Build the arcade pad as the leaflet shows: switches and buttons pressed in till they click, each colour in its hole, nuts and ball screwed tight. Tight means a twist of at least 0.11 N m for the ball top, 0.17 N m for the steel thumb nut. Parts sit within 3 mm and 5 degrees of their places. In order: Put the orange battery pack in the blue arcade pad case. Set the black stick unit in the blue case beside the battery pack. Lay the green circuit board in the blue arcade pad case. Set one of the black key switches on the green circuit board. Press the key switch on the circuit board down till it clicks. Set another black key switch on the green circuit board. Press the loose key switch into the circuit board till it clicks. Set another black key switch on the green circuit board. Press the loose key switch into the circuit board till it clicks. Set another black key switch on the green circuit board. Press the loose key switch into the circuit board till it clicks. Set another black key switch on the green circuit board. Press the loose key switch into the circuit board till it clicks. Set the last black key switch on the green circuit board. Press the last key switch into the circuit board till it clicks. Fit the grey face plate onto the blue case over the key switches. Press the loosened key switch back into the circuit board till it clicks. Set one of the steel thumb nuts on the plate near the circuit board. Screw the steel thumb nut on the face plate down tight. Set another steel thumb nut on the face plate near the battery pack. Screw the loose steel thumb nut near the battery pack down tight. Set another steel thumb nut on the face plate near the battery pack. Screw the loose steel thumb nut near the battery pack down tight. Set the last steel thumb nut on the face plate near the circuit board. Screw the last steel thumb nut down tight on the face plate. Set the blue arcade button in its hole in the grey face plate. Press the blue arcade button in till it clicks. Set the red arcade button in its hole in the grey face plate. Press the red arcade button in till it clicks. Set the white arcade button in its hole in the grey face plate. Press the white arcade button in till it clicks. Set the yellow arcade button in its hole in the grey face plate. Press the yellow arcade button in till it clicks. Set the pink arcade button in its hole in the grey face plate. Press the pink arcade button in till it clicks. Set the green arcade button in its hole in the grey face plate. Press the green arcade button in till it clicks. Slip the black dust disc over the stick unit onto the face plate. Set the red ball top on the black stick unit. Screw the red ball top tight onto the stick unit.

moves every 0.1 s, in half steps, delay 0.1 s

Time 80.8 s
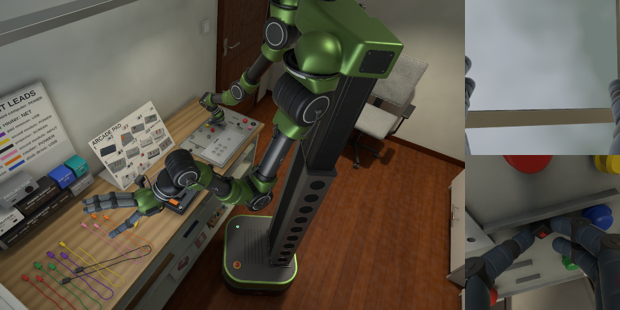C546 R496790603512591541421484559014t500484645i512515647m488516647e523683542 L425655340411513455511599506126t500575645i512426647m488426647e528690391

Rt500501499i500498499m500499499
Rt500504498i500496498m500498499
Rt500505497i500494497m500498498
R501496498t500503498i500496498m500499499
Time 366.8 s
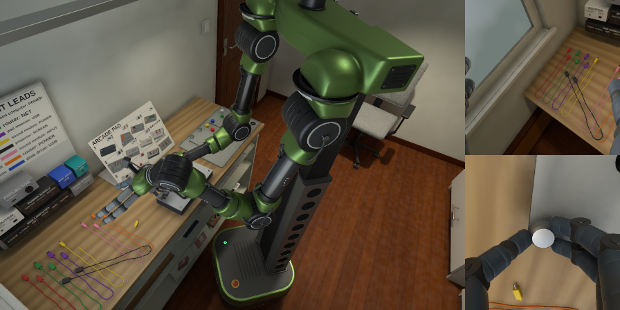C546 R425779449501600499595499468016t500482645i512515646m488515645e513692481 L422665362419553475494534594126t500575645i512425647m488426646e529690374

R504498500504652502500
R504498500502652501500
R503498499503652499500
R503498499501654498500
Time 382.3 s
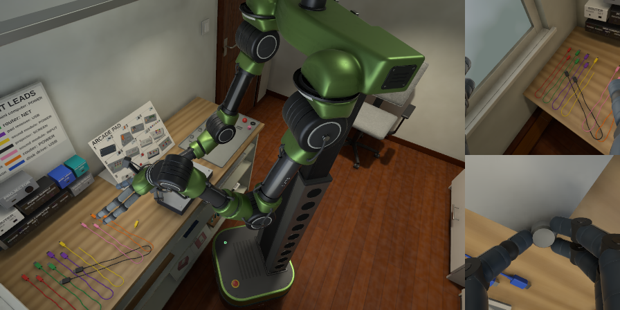C546 R425780449499600499501499400015t500483644i512515646m488515645e497687471 L422665362419553475493534594126t500575645i512425647m488426646e529690374

R503498499499654497500
R504498497499652497500
R504498497499652497500
R501498498499652497500
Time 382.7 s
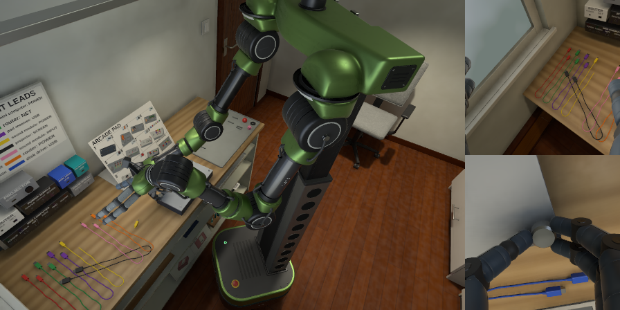C546 R426780449498600500427499431015t500483644i512515646m488515645e484681467 L422665362419553475493534594126t500575645i512425647m488426646e529690374

R501498498497654496500
R501498498496654498500
R501498498496654498500
R501498498496654498500
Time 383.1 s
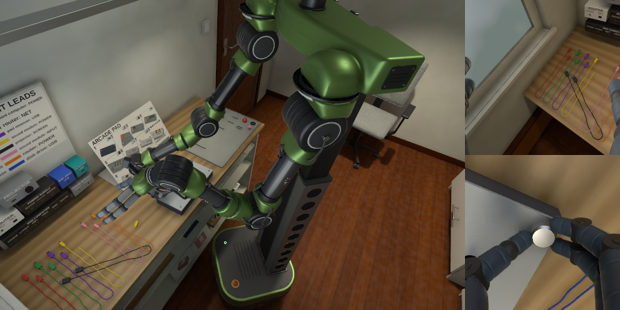C546 R426780449499600501400499507015t500483644i512515646m488515645e480680472 L422665362419553475493534594126t500575645i512425647m488426646e529690374

R499498497496654500500
R499498497497654501500
R498498499497654501500
R498498499497654501500
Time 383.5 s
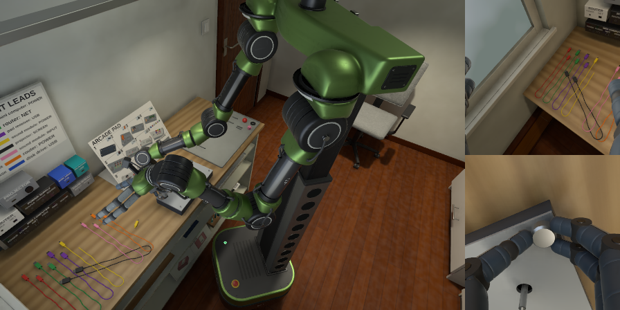C546 R426780449500600502438499578015t500483644i512515646m488515646e489686478 L422665362419553475494534594126t500575645i512425647m488426646e529690374

R500498500496656503500
R500500500496654503500
R500500500496654503500
R500498500496632505500
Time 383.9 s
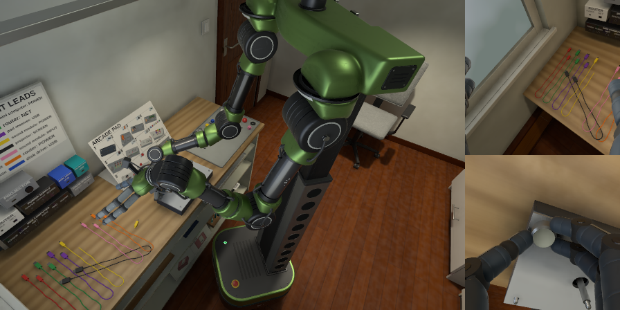C546 R426780449501600502516498599015t500483644i512515646m488515646e504691482 L422665362419553475493534594126t500575645i512425647m488426646e529690374

R500498500496588505500
R500498500497546505500
hold
hold
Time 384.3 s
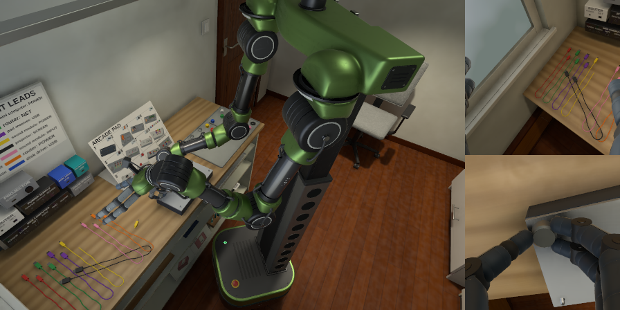C546 R425780449500600500560500580015t500483644i512516646m488515646e513692483 L422665362419553475494534594126t500575645i512425647m488426646e529690374

hold
Rt500509497i500493498m500495498
R502498501500494500500t500505499i500496499m500497499
R502498501500482500500t500501500i500499500m500499500
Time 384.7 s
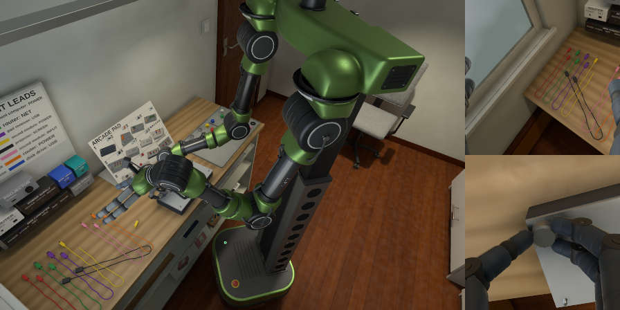C546 R425780449500600500561500579016t500483644i512516646m488516646e514692484 L422665362419553475494534594126t500575645i512425647m488426646e529690374

R502498501500454500500t500499500i500501500m500501500
R502498501500412500500t500498500i500502500m500502500
R502498501500376500500t500497500i500503500m500503500
R502498501500354500500
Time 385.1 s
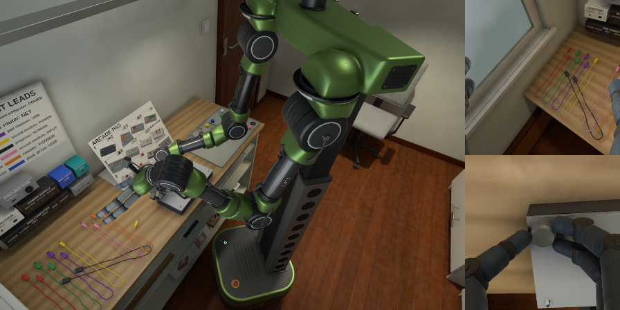C546 R426780449500600501536499593020t500480645i512518646m488517646e512692483 L422665362419553475493534594126t500575645i512425647m488426646e529690374

R503498499498344499500t500499499m500502500
R503496499498340499500
R503496499499340497500
R503496499499340497500i500501499m500502500
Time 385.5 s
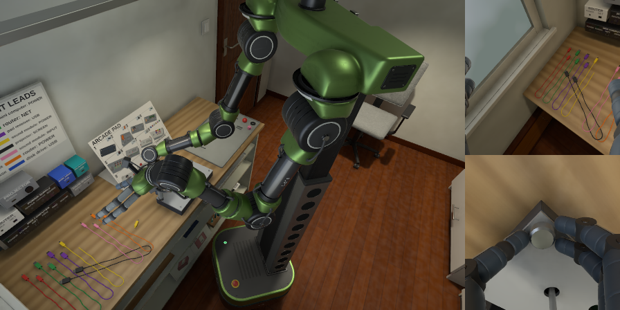C546 R425780449498600501455499589024t500479644i512520646m488519646e498689481 L422665362419553475493534594126t500575645i512425647m488426646e529690374

R503496499500340496500
R504494502502340496500i500501500
R504494500502340496500
R504496502504340497500
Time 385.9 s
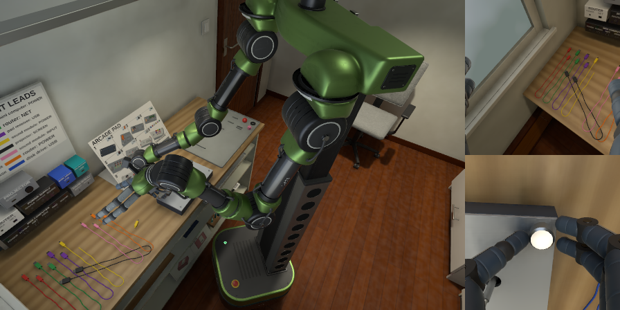C546 R425780449498600499403499523025t500478644i512521646m488521646e483682475 L422665362419553475493534594126t500575645i512425647m488426646e529690374

R504496502503340499500t500501501
R504496502503340499500
R504496502503340499500
R502498501503340499500t500501500
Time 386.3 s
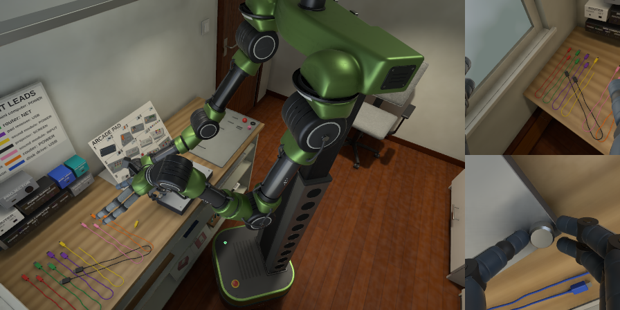C546 R426780449499600498420499440025t500479645i512521646m488521646e480680469 L422665362419553475493534594126t500575645i512425647m488426646e529690374

R501498503504340502500
R501498503504340502500
R502498501504340502500
R502496501502340501500t500500499
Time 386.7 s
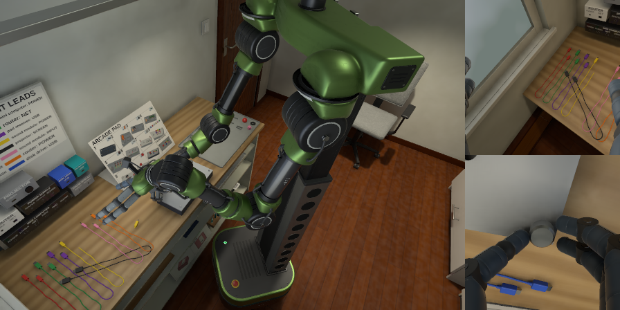C546 R425780449500600499494499400025t500479645i512521646m488521646e491685468 L422665362419553475494534594126t500575645i512425647m488426646e529690374

R502498501501340503500
R502498501501340503500
R502498501500344504500
R502498501498354504500
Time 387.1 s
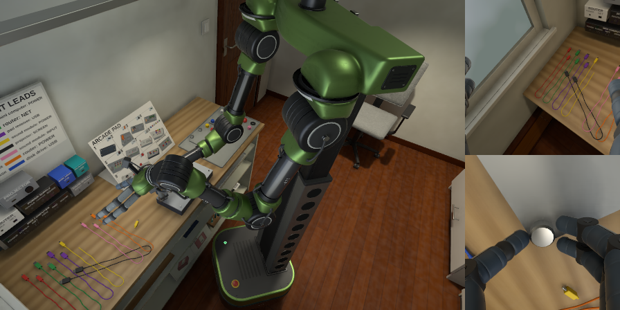C546 R425780449502600500564499423025t500479644i512521646m488521646e505690475 L422665362419553475494534594126t500575645i512425647m488426646e529690374

R502498501498364504500t500499501
R500498500498378504500
R498498499497392505500
R497498501497424505500
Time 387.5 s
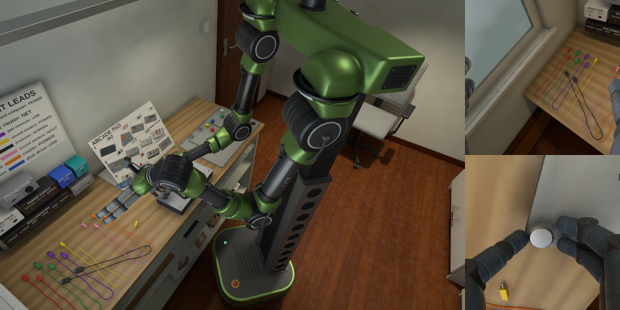C546 R426780449502600501600498497027t500477645i512521646m488521646e515692482 L422665362419553475494534594126t500575645i512425647m488426646e529690374

R497498501498456504500
Ri500501500m500501500
Rt500499500
hold
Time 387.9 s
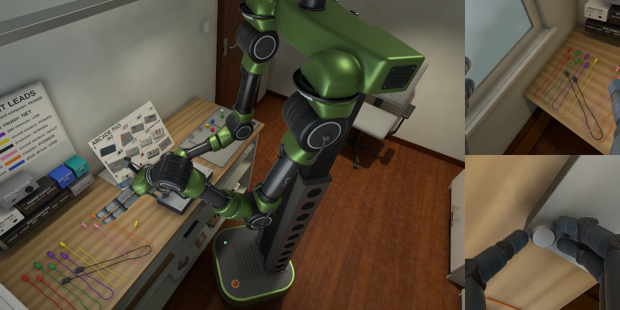C546 R425780449500600500597500523027t500478645i512521646m488521646e517693483 L422665362419553475494534594126t500575645i512425647m488426646e529690374

hold
R502498501500502500500t500503500i500497500m500498500
R502498501500506500500t500504500i500496500m500496500
R502498501499512502500t500504500
R502498501499518502500t500504500i500496500m500496500
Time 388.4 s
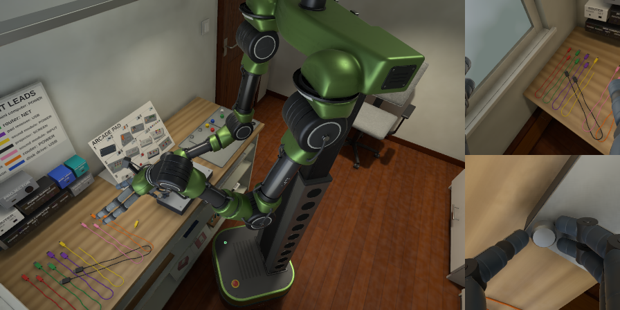C546 R425780449500600500597500522024t500479645i512520646m488520646e517693483 L422665362419553475494534594126t500575645i512425647m488426646e529690374

R502498501500532500500t500501500i500499500m500499500
R502500501500548500500t500505498i500496499m500497499
R502500501500576500500t500511496i500492498m500493498
R504500502500602500500t500515493i500489496m500490496
